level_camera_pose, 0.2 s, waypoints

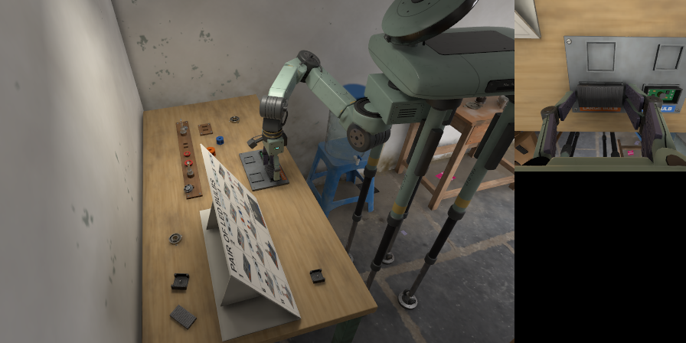R 34 737 869, 0 100 0, -27 0 96, 81. Base. Camera 1657, -2 65 76, 100 3 0
R508684467500600500473500596081 B500500500

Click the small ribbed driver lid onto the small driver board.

R508683467500600500473500596087
